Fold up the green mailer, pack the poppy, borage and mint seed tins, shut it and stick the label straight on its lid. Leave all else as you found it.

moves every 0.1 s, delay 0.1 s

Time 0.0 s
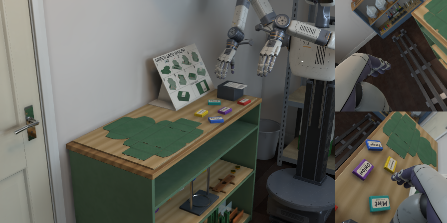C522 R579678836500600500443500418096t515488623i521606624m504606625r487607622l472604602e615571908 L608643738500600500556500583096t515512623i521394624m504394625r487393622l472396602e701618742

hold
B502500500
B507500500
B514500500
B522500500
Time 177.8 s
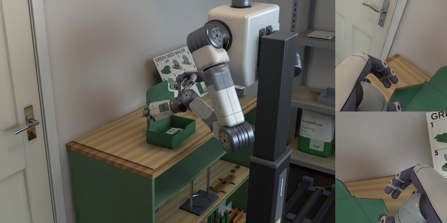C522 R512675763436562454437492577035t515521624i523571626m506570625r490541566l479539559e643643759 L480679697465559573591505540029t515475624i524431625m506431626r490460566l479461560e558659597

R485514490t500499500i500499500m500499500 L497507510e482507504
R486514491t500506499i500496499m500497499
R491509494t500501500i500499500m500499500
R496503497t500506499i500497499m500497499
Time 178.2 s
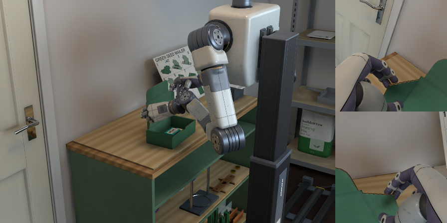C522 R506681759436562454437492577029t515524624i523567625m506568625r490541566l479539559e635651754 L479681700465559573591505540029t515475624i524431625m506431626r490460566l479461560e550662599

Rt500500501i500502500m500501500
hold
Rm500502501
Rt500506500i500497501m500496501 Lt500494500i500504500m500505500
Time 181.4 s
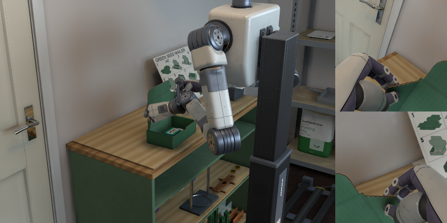C522 R509681756422560480470493595000t514540624i524551624m503554625r490543556l478542551e637655743 L480681700464558573591505541000t515459624i524447625m506447626r490458556l478458551e547662597

R506501491499516500500e496513452 L504501500500498500500
R507502487498516501500e495511446 L507502500500497500500e504500502
R511506480498517501500e497506436 L514505498500494499500e504500502
R513507477498516501500e498502443 L518507497501493499500e504500501
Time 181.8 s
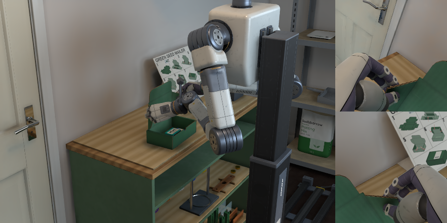C522 R511682753419559495489494599000t514540624i524551624m503554625r490543556l478542551e636659729 L482681700462558572590505544000t515459624i524447625m505447626r490458556l478458551e549662598

R508506483499510501500e499499468 Le503500501
Rt503526488i496488495 L504503500500498500500
R498502499
hold
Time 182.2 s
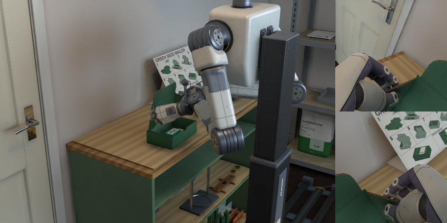C522 R514683748419558505502495600000t514540624i523552624m503553625r490543556l478542551e635659714 L485683699457557570587504549000t515459624i524447625m505447626r490458556l478458551e550662598

hold
R499503497t503524489i499490495m502486492 L502502501t501475489i497510496m500513493r500499500e495501499
R499504494499500499500t502520492i499492497m502488494 L504503503t501479491i498508497m500511494e493502500
R497504490499503499500t501517493i499493497m502489495e494502489 L506503506499497499500t500481492i498507497m500510494e496504508
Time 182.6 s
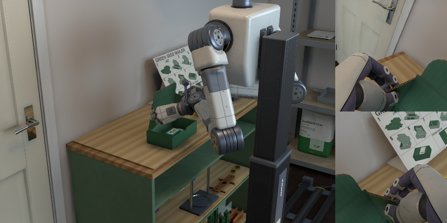C522 R515683748419558505502495600000t514540624i523552624m503553625r490543556l478542551e636659713 L486683699457557570587504549000t515460624i523447625m505447626r490457556l478458551e550662598

R495503488499506500500t501515494m502491495e490503485 L508503508500493499500t500483493i499506497m500509495e503505516
R495504488499507500500t500514495i499493497m501493496e490503488 L508503508500493499500t499485494i499506498m501508496e507504517
R497505489499505500500t499513495m500495497e494502494 L509505506500495499500t498486495m501507496
R501508490500502501500t498512496i499493498m500496499e501500502 L510508502500498500500t497487495i499507498
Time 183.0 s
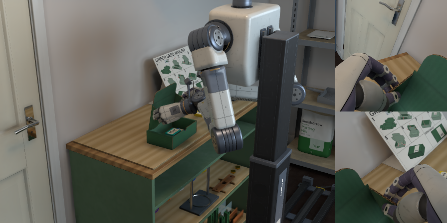C522 R514683745419558512511495599000t516540624i523554625m506552624r490543556l478542551e633659708 L488683701451557566582504557000t517460624i524444625m506447626r490457556l478458551e550664603

R505511491e507498507 L511510499501500500500t496488495m499507496
R506513492501499502500t497511496m500496499e509497506 L511512497501501501500
R505514493 L510513498501501501500t496489496i498507498
R505515494501498502500 L509514498501502501500m499507497
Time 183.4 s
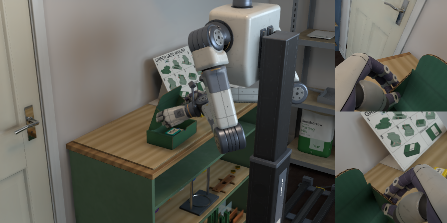C522 R518687742418555515514494599000t516540624i524555626m507553626r490543556l478542551e636658709 L492687699448554566581505559000t516460624i524443626m507447626r490457556l478458551e553663602

R504516494 L509515498501502501500
R504516495 L507516498
R503516496 L505515498
R503516498 L503515497
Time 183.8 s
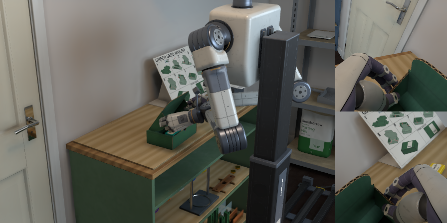C522 R520691740417554514513494599000t515539624i524555626m507553626r490543556l478542551e638657709 L495691697448553567581506558001t515460624i524443626m507447626r490457556l478458551e553662600

R503515500 L502514497
R501511502 L501510499
Rm500498498 Lt500489496i499508497
hold
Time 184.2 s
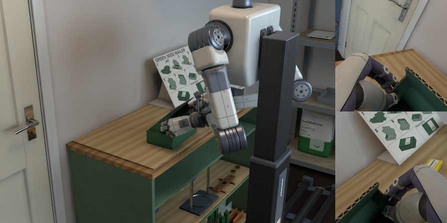C522 R522695739417554514513494599000t515537624i524554626m507551624r490543556l478542551e639656709 L496695696448553567581506558000t515461625i524444625m506447626r490457556l478458551e553662598

Rm500500499
hold
L499500501500500500500
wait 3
L499500501500500500500
hold
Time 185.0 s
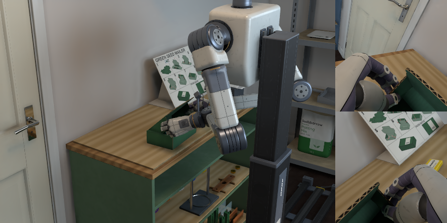C522 R522695740417554514513494599000t515538624i524554626m507552624r490543556l478542551e639656709 L496695696448552567581506558000t514462625i524445625m506448626r490457556l478458551e553662598

hold
Lt500487496i498506498m500504498
R501503500500501500500 Lt500491497i499504498m500503498
R504503497499507500500t499513495m500500501e495502496 Lt500497499i500501499m500501499
